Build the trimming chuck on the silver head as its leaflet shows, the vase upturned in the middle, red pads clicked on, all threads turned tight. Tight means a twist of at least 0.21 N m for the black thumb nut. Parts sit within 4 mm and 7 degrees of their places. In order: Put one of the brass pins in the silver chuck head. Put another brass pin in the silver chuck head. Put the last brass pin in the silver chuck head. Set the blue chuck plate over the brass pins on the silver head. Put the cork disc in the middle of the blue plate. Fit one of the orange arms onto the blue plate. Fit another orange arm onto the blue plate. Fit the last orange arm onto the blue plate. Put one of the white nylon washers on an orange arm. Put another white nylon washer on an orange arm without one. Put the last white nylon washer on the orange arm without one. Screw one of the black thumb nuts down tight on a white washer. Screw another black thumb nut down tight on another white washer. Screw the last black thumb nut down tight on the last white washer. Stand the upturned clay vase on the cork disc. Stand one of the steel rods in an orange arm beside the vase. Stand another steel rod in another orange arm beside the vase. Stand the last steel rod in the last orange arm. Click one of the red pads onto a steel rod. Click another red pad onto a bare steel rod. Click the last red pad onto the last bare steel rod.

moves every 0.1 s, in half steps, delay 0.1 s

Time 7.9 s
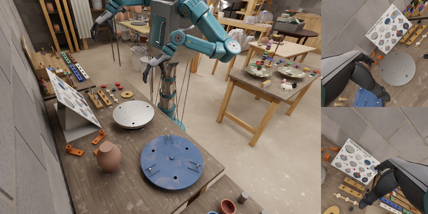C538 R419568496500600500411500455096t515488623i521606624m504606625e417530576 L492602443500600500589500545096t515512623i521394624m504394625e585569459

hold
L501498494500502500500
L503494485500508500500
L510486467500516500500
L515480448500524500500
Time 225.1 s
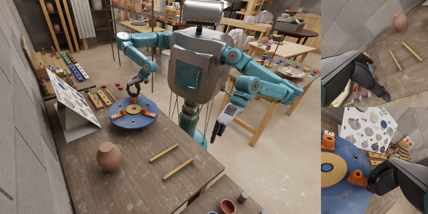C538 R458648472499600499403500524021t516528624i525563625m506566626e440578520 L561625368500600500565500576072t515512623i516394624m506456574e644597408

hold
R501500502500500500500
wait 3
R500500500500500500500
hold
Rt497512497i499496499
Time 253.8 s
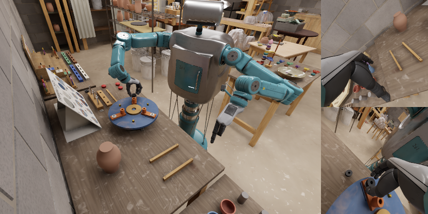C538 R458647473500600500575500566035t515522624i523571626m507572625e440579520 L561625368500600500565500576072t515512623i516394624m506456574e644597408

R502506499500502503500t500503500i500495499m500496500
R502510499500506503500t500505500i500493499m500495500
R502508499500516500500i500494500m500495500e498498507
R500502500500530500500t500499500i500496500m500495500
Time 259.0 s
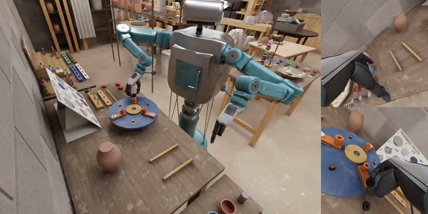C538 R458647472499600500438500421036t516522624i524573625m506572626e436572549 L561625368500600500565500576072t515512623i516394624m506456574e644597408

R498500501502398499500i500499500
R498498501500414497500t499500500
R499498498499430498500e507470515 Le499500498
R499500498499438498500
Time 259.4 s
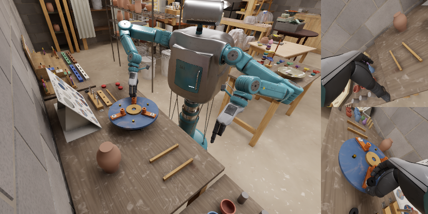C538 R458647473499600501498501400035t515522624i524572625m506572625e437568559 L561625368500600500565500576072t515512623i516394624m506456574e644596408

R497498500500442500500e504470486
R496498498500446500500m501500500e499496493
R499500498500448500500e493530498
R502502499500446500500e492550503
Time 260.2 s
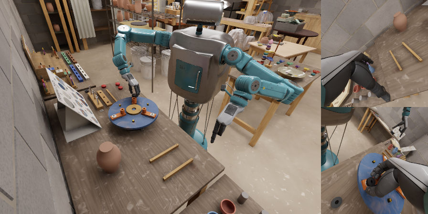C538 R458647472499600500581501441035t515522624i524572625m507572625e435577552 L561625368500600500565500576072t515512623i516394624m506456574e644596408

R500500500500396500500m499499500
R500502500501394502500
R500502500501394502500e513502403
R500500500501396502500
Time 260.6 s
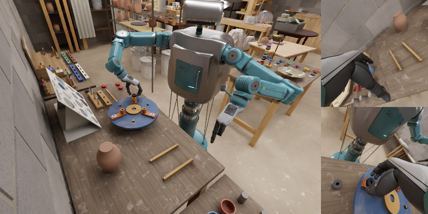C538 R458647472500600499599500513035t515522624i524572625m506572625e436581533 L561625368500600500565500576072t515512623i516394624m506456574e644597408

R499498498502406503500
R498500501502424503500e521486436
R498500501502450503500
R497500500501476502500
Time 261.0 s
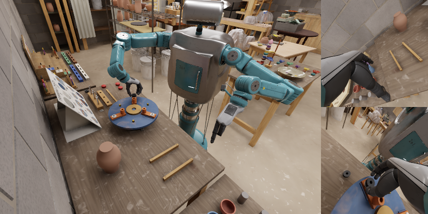C538 R458646472500600500577500563035t515522624i524572625m506571625e440579520 L562625368500600500565500576072t515512623i516394624m506456574e644596408

hold
hold
hold
R501506502500504503500t500504500i500495500m500495500
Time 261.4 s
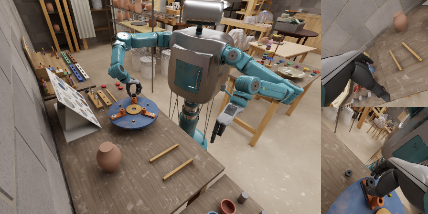C538 R458646472500600500575500566035t515522624i524572625m506571625e440579520 L561625368500600500565500576072t515512623i516394624m506456574e644596408

R501510502498506501500
R500508500500516500500t500504500i500495500m500495500
R500504500500530500500t500499500i500495500m500495500
R501502502500556500500i500495500m500495500e487500538
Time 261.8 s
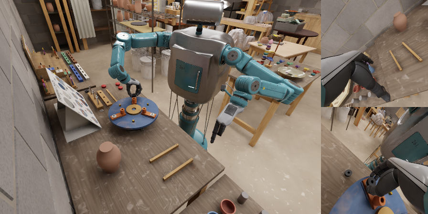C538 R458648472499600500583501556026t515524624i524566625m506566626e440580522 L561625368500600500565500576072t515512623i516394624m506456574e644596408

R501500502500578500500i500495500m500499500
R498500501497592500500t500501500i500499500m500499499
R497500500497600500500t501511498i499496498m500495497e482494588
R499500498499604498500t502520495i498492497m500490496
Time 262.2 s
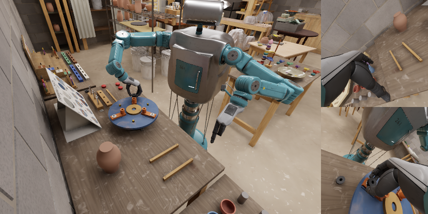C538 R458648473498600500600502496024t515525624i524563625m506565625e436580537 L561625368500600500566500576072t515512623i516394624m506456574e645596408

R499498498499606498500t503526492i498488496m499486494
R499498498497606500500t502524492e500484587
R499498498497602500500m499486494
R498498501497588500500
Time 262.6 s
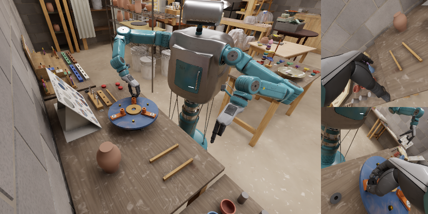C538 R458648472499600500570501428020t515527624i524561625m505564625e435577554 L562625368500600500565500576072t515512623i516394624m506456574e644597408

R498498501498574501500m500485494
R498498501500566500500
R500498503500566500500e504506525
R500500503500566500500e503532523
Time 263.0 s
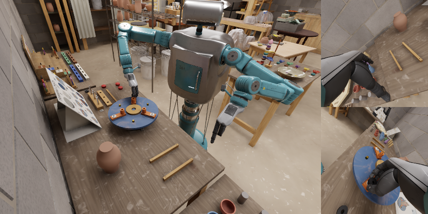C538 R458648472499600500526500403020t514528623i524561625m506565626e437574561 L562625368500600500565500576072t515512623i516394624m506456574e644597408

R497500502500568500500
R496500501501576502500
R497500502501586502500
R497500502501594502500e492516448
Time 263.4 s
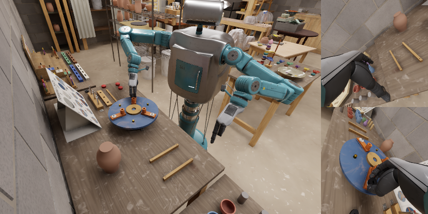C538 R459648472500600500472500404020t515528623i524562625m506566626e436580561 L562625368500600501565500576072t515512623i516394624m506456574e645596408

R497500502501602502500
R498498504501606502500
R498498504501606502500e502516392
R499498506501606502500
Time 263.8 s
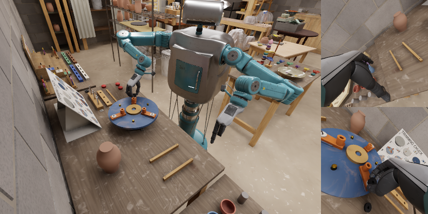C538 R458648472501600499415500448020t516528623i524562625m506565626e435584542 L561625368500600500565500576072t515512623i516394624m506456574e644596408

R501498507502606503500e517506392
R502498506504596502500e522480401
R502498506504578502500t499521494i498487496m500483493e522466421
R502498506503554500500e517472451
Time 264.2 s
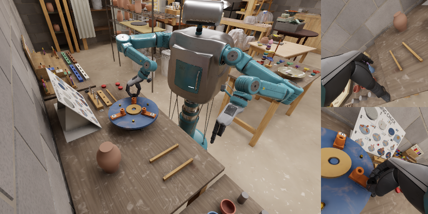C538 R458648472500600499401500513020t517528624i525562625m506565626e439582523 L561625368500600500565500576072t515512623i516394624m506456574e644597408

R502498506503526500500
hold
hold
R505498506503500500500
hold
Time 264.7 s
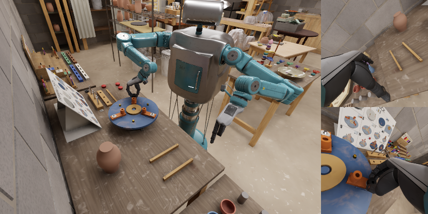C538 R458648472499600499403500525020t517527624i525561625m507564626e440580520 L561625368500600501565500576072t515512623i516394624m506456574e644596408

hold
R501500502500500500500
hold
R501498502t499523492i497490496
hold
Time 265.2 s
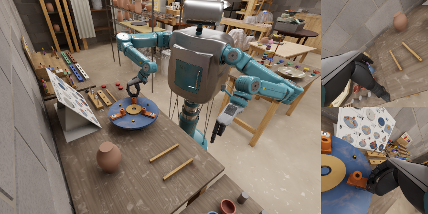C538 R457648472499600498403500526020t516527624i525561625m507564626e440580521 L561625368500600500565500576072t515512623i516394624m506456574e644596408

R500500500500500500500
hold
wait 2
R504498505503496500500t500517495i498493498m499488495
R505496506506490501500t500506498i499498499m499496498e502482496
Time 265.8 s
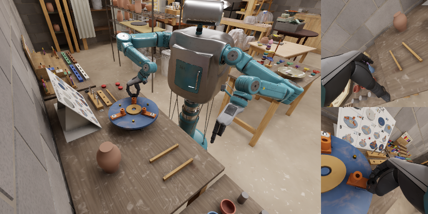C538 R457648472499600498403500525021t516527624i525561625m507564626e440580521 L561625368500600500565500576072t515512623i516394624m506456574e645596408

R505492506506480501500t500499500i500500499m500501500e502466499
R504488505503466500500t499499500i500500499e495466517
R501488504500442500500t498498500i500500499m500501500e490474539
R500494503500420500500t499498500i499500500m500502500e482484565
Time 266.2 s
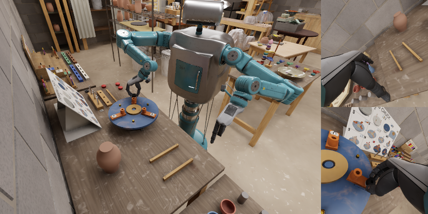C538 R458647472499600500400499500025t516525624i525565625m507566626e439574524 L561625368500600500565500576072t515512623i516394624m506456574e644596408

R500498500500406500500t499495500i499505500m500506499
R500498500500398500500t500496500i499507500
R501500502501394502500t500498500i499507500
R498500501500394500500i500503500m499501500
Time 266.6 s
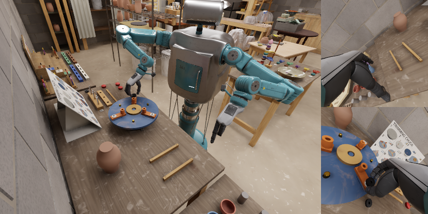C538 R458647472499600500425500434035t515521624i524572625m507572625e436573544 L561625368500600500566500576072t515512623i516394624m506456574e645596408

R498500501500396500500e504490599
R498498501500400500500i500499500
R500498500500414500500
R499498498499430498500e506470513 Le500502500
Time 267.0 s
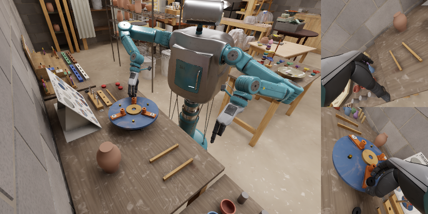C538 R458647473498600501486500401035t516521624i524572625m506572625e437570559 L562625368500600500565500576072t515512623i516394624m506456574e645596408

R499500498500438497500
R498500497500442500500e503470485
R496498498500446500500e499500493
R499500498500448500500e493526501
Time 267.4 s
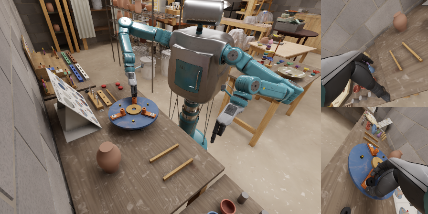C538 R458646473499600500528501404034t516521624i524572625m506570625e437565558 L562625368500600500565500576072t515512623i516394624m506456574e644596408

R502502499500448500500e493546501
R503502500501440502500e492550493
R501502502503422500500m501503501
R500500500502406499500
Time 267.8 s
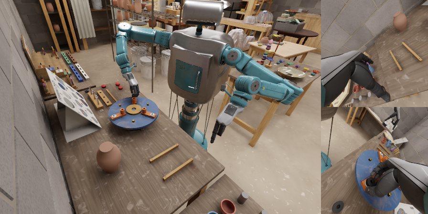C538 R458646473498600500567501426035t516521624i524572625m506572625e436575555 L562624368500600500565500576072t515512623i516394624m506456574e644596408

R502500499502398499500
R502500499500396500500
R502500499500394500500m500499499e507508405
R500500500501400502500
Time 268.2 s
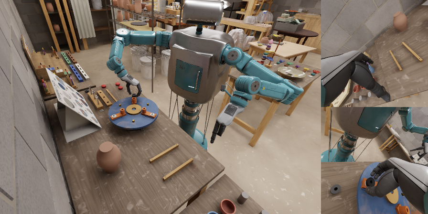C538 R458647472500600499600500491035t516521624i524572625m507572626e436579539 L561625368500600500565500576072t515512623i516394624m506456574e644596408

R500500500501416502500
R500504500501436502500
R500510500501450502500e513496455
R502514499501464502500e510500461
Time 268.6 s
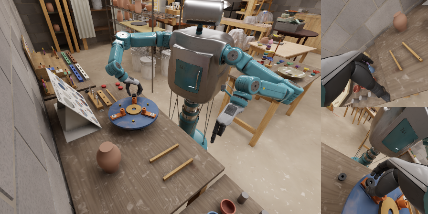C538 R458647472500600499591500541035t516521624i524572625m507571625e438580526 L561625368500600500565500576072t515512623i516394624m506456574e644596408

R500510497501480502500
hold
hold
hold
hold
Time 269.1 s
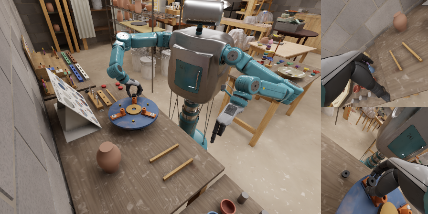C538 R458649472500600500587500549035t516521624i524572625m507571625e439580523 L561625368500600500565500576072t515512623i516394624m506456574e644597408

Rt500504500i500497500m500497500
R501500502t500505500i500496500m500496500
Ri500496500
Rt499501500i500496500m500496500
Rt500499500i500496500m500496500
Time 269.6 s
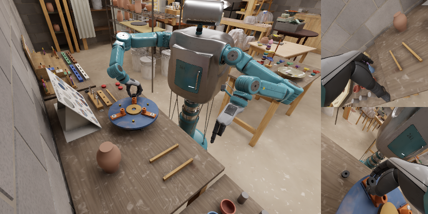C538 R458649472499600500587501549028t516524624i524568625m507567625e439580523 L561625368500600500565500576072t515512623i516394624m506456574e644597408

Ri500496500m500496500
Ri500495500m500496500
Ri500501500m500496500
Rt500508499i499497499m499498499
Rt501521495i498491497m499493497
R499500498500502500500t502523494i498489497m499492496
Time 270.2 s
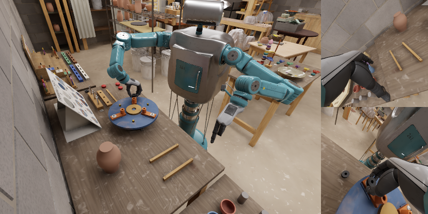C538 R458649472499600500587501549024t515525624i524564625m506563625e439580523 L562625368500600500565500576072t515512623i516394624m506456574e644597408

R500500500500514500500t502522493i498489496m500491496
R500500500500530500500t502522493i498488496m500490495
R500500500500536500500
R500500500500536500500
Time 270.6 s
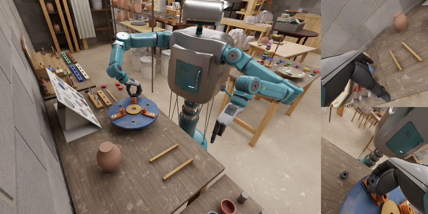C538 R458649472499600500593501536021t515527624i523564625m507563625e438581527 L561625368500600500565500576072t515512623i516394624m506456574e644597408

R500500500500536500500m499490496e492496529
R500500500500538500500
R500500500500538500500
R500500500499536498500
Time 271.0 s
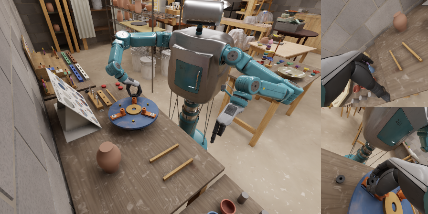C538 R458649472499600500600501509021t515527624i523564625m506563624e436580534 L561625368500600500565500576072t515512623i516394624m506456574e644597408

R500500500499536498500
R498500501500536500500e496492534
R498500501500536500500
R500500500500536500500
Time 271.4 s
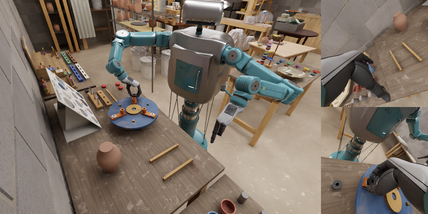C538 R458649472499600500599501483021t514527624i523564625m506563625e435579540 L562625368500600500565500576072t515512623i516394624m506456574e644596408

R498500501500538500500t503524492i498487496m500489495
R498498501500538500500
R498500501498536501500t504525491m500488495
R500500503498536501500t504528490i498484495m499486494e500492533
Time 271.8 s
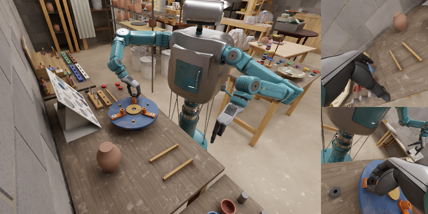C538 R458649472499600500590501457021t514527624i524564625m507563625e435579547 L562625368500600500565500576072t515512623i516394624m506456574e644597408

R500500503499536498500t505531488i498483494m499485493
R500500503499536498500m499484493
R500500503500536500500
R500500503501536502500e502484519
